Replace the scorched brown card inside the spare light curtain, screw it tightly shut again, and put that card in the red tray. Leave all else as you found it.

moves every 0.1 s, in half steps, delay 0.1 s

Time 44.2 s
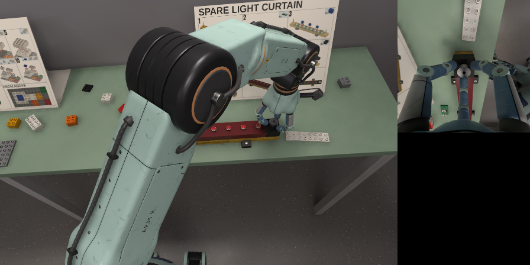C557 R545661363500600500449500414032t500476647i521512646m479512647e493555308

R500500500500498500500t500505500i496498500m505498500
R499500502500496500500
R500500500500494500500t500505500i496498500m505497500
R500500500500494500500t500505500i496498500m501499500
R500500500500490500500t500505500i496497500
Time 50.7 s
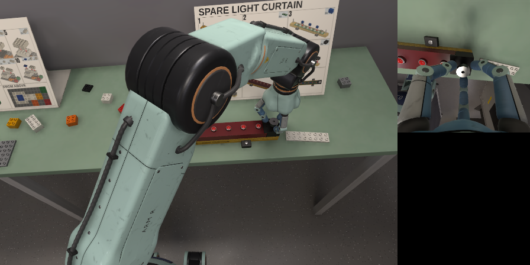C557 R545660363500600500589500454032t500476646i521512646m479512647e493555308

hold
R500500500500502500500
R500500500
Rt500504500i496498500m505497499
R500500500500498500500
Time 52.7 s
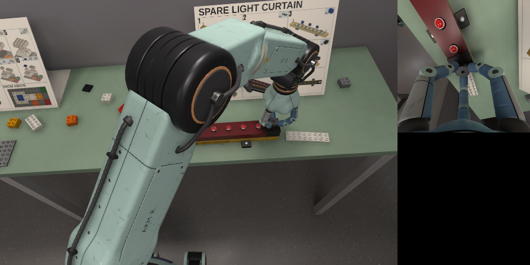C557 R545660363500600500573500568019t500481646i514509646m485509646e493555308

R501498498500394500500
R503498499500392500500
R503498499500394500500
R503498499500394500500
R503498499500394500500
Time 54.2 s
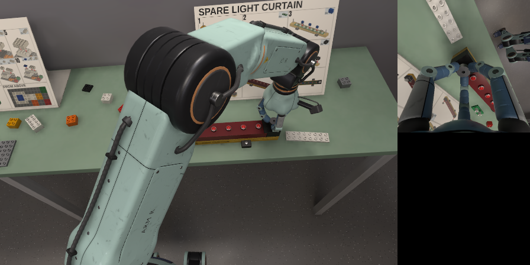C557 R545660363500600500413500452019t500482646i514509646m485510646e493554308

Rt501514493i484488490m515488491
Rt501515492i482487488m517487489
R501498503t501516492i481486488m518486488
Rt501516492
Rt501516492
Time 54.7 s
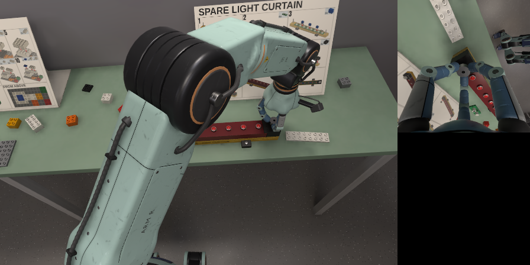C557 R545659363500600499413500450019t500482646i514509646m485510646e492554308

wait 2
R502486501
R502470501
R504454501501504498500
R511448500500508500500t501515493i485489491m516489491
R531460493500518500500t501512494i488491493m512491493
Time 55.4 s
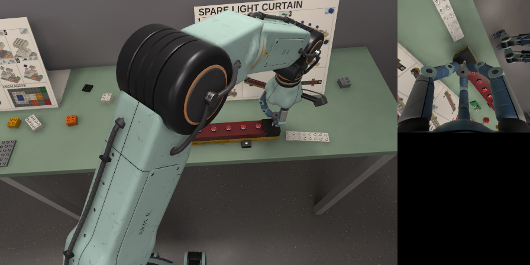C557 R546652363501600500412500452019t500481646i514509646m484509646e491552306

R555476487500530500500t501513494
R570494485500540500500t501513494
R582502483500548500500t501513494
R585504482500550500500
R585504482501548498500
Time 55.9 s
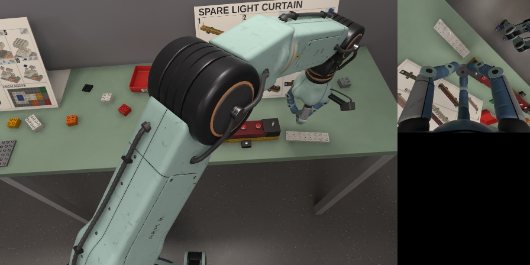C557 R563648359500600500401500485020t500481646i514509646m484509646e499556305

R582506483501548498500t501513494
R582506483501548498500t501513494
R582506483501548498500t501513494
R580508482501546498500t501513494
R570520485501540498500t501515493i487489492m515490492
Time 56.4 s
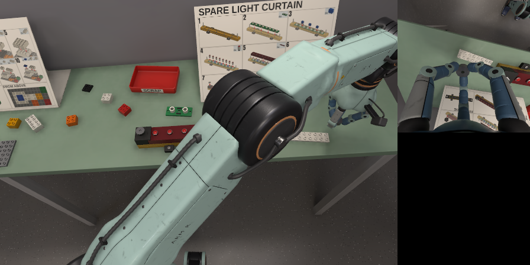C557 R586649354501600500405501530020t500481646i514509646m484509646e514571305

R556534488501532498500t501517492i485488491m517489490
R533546493500518500500t501518491i483487489m519488488
R512554498500506500500t501516492i486489491m516490491
R502556501t501513493i488491493m512492493
R500554500501500498500t501513493
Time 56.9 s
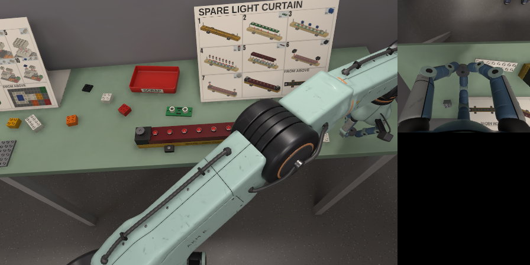C557 R597661352501600500413501549020t500481646i514509646m484509646e524587304

R500544500t501513493
R500532500t501513494
R499518502t501513494
Rt501513494i489490493
Rt501513494
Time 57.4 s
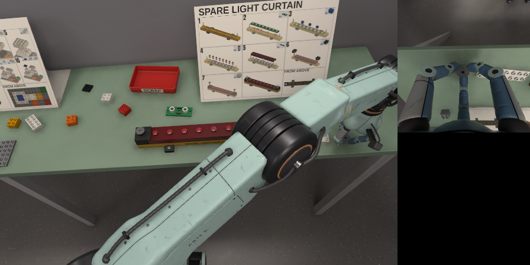C557 R596670352501600500413501549020t500481646i514509646m484509646e524589305

Rt501513494
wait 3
R500508500
R499518497501500503500
R498520499
R500518500
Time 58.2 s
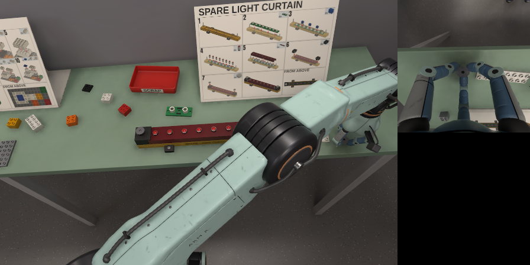C557 R596673352500600500413500549020t500481646i514509646m484509646e525590305

R500512500
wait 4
Rt501507497i494495497m506496497
Rt500501500i499500500m501500500
Rt500498500i502501500m498501500
Rt500496500i504502500m497502500
R500502500t500496500m497502500
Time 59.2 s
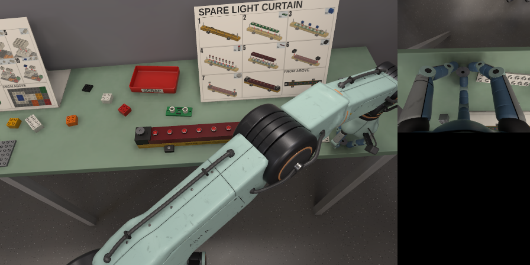C557 R596674352500600501413500549024t500479646i516510646m482510646e525591305

hold
Ri504502500m497501500
Rt500499500m498501500
Ri503501500
Rt500499500
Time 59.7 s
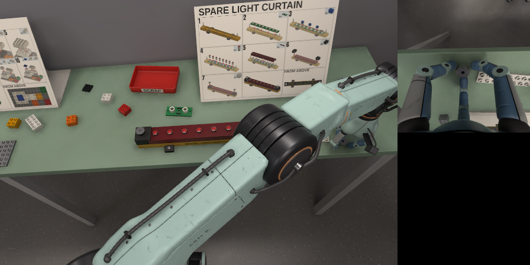C557 R596675352500600501413500549033t500475646i521513646m479512646e525591305

Rm499500500
Ri501500500
hold
R500492500t500488500i511506500m489506500
R500478500t500481500i516510500m484510500
R500462500
R500448500t500492500m492505500
R500436500
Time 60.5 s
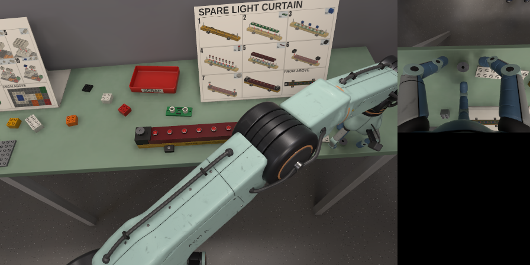C557 R596668352500600501413500549069t500457646i536521646m464521646e525589305

R498436499
R490438503500504500500
R477444508499512502500
R457460515499524502500
R438488521500536500500
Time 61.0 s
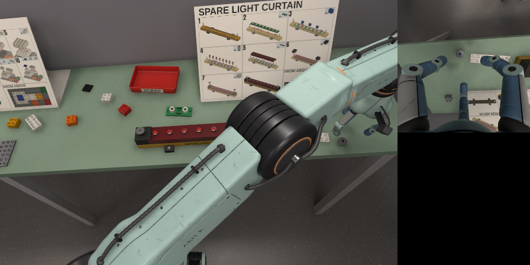C557 R593652353500600501416500555072t500456646i538522646m462522646e522582304

R423504526500544500500
R418508528499546502500
R417510530499548502500
R418510528500548500500
R418508528500546500500
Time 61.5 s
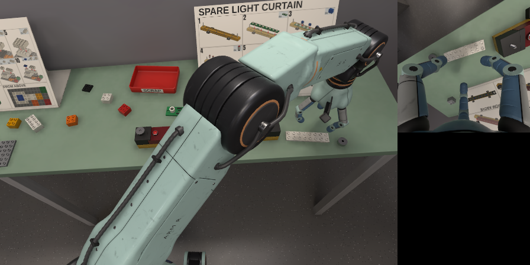C557 R571653360500600500447500585072t500456646i538522646m462522646e508566307

R417508530499548502500
R420510529499546502500
R425510526499544502500
R436508520499538502500
R456504513502526501500
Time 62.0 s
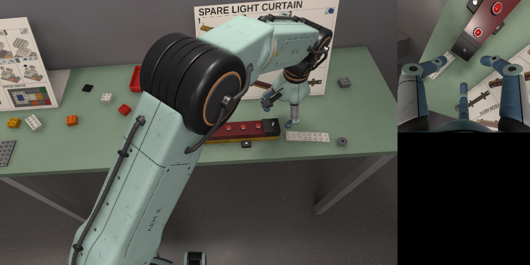C557 R550656368500600500487500599072t500456646i538522646m462522646e496558310

R477502508502514501500
R492500503
hold
hold
R500500500
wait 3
Rt500483500i493496502m507496502
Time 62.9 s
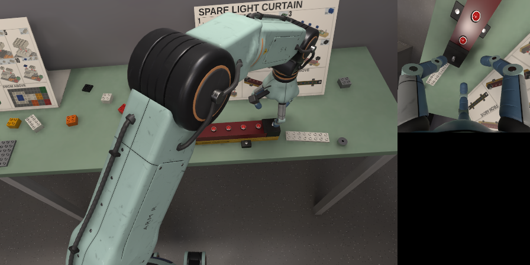C557 R545656369500600501496499600072t500456646i538522646m462522646e493556310

Ri495497503m505497503
Rt500485499i495497502m505497502
Rt500491500i495496502m505497502
Ri495496502m505497502
Ri495497502m506497502
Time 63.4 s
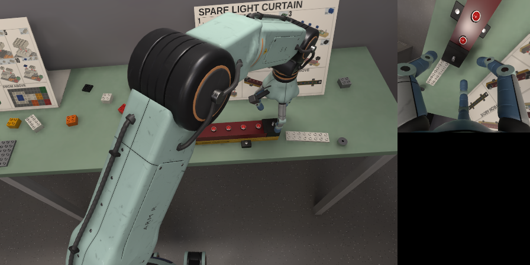C557 R545656369500600501496499600075t500436647i531518650m469518650e493556310

Ri493496500m507496500
Ri491495499m509495499
Ri491495499m509494499
Ri491495499m509495499
Ri491495498m509495498
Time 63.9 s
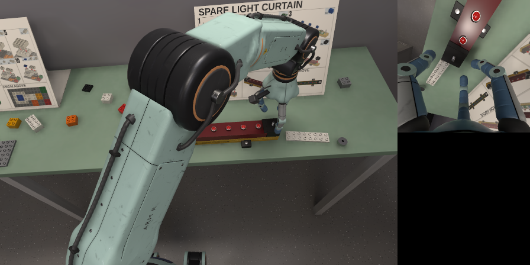C557 R545656369500600501496499600059t500434647i520512650m480512650e493556310

Ri491495498m510494497
R499502502i491495497m509494497
R499512504i493496498
R499524504
R499536502
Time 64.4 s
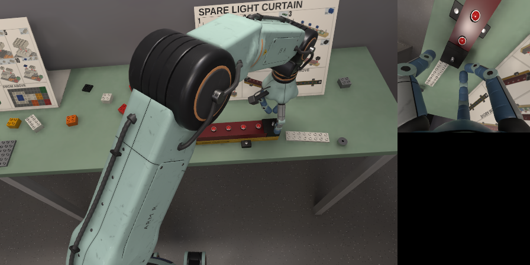C557 R545658370500600500496500600040t500434647i508505647m492504647e493557311

R500542500m501500500
R501538498
R500528496
R499516497
R500506500
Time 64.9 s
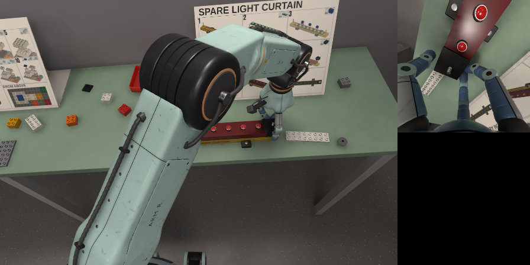C557 R545667369500600500496500600039t500434647i507504647m492504647e495561313

hold
hold
Rt500512500i496498500m504498500
hold
hold
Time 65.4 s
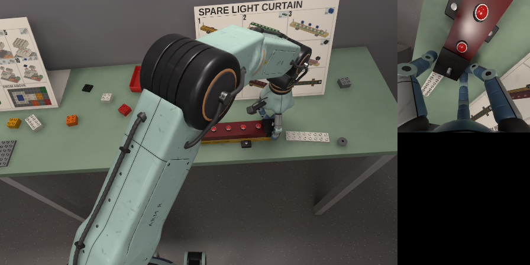C557 R545668370500600501496499600034t500441647i507504648m493504648e495561313

Ri495497497m505497497
Rt500510500i488493492m512493492
R500500500t500516499i482490487m518490487
R500496500t500518499i481489486m520489486
R500486500i481489486
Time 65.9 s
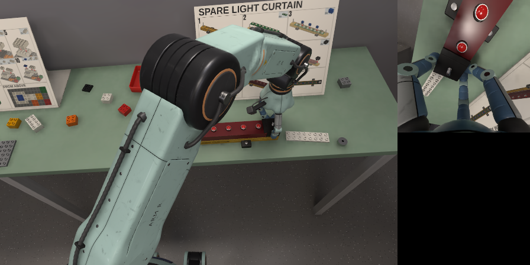C557 R545668369500600501496499600030t500444647i506503647m494503647e495561313

R500474500
R500460500
R500452500
R500448500
R500448500499502502500
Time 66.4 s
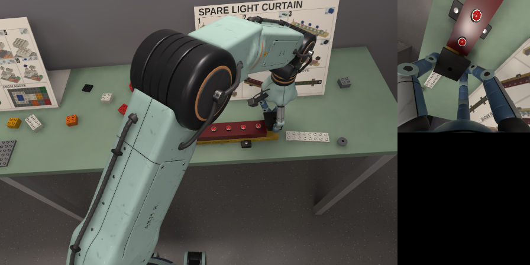C557 R545658370500600501496499600029t500444647i505503647m495503647e493557311

R506444500500510500500
R516450502500522500500
R531468504499542502500
R545490505497560501500
R554504506498570499500
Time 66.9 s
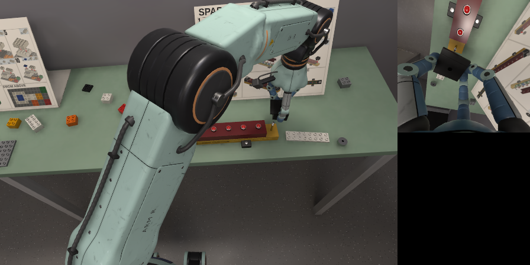C557 R550646370499600500521500598029t500444647i505503647m495503647e493555309

R554506506500574500500
R556504505500576500500
R556506505501574498500
R556506505501576498500
R554506506500574500500
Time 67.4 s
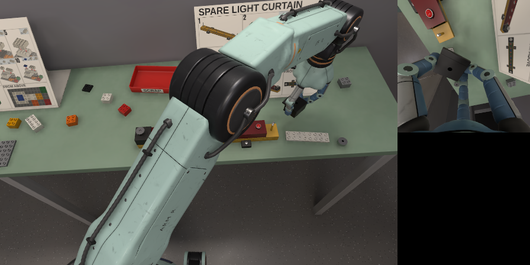C557 R565648372500600500580500560029t500444647i505503647m495503647e503566311

R552512505500570500500
R546522503500562500500
R529540503501540498500
R514556503501518498500
R504560501500506500500
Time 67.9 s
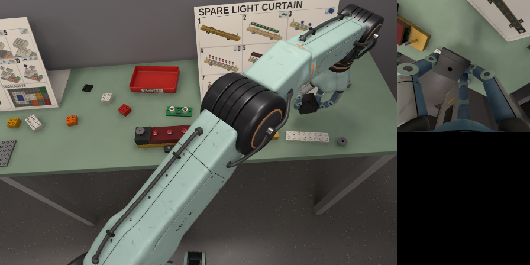C557 R576655373500600500599500512029t500444647i505503647m495503647e513581314

R500556500
R500544500
R500532500
R500516500
hold
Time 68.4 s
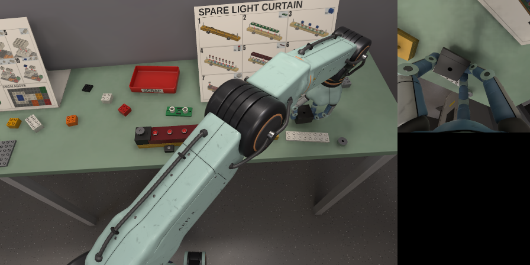C557 R577667373499600500599501511029t500444647i505503647m495503647e514586315

hold
hold
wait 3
R500512500
R500524500
R500528500499502502500
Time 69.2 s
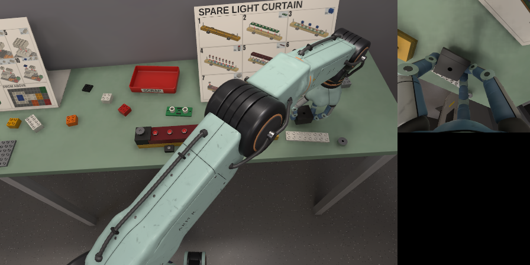C557 R577668373500600500599500511029t500444647i505503647m495503647e514586315

R500524500
R500514500
hold
R500500500
hold
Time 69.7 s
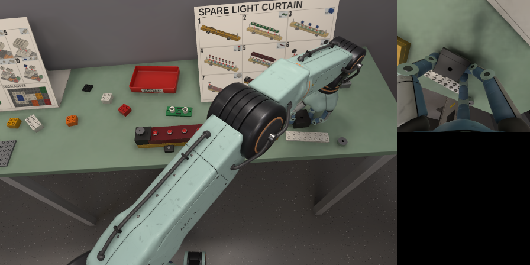C557 R577673373499600500599501510029t500444647i505503647m495503647e515589316

hold
R500500500t500489499i504503500m496503500
Rt500487498
Rt500487498
Ri504503500m496503500
Rt500499501i504502500m496502500
Ri504502500m496502500
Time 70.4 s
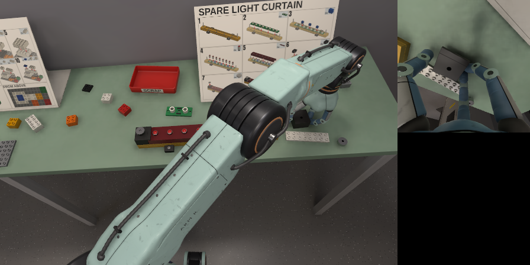C557 R577673373499600500599501510045t500430645i510505647m491505647e515589316

Rt500502502i504502500m496502500
Rt500502501i504503500m496502500
Rm496502500
hold
Ri501501500
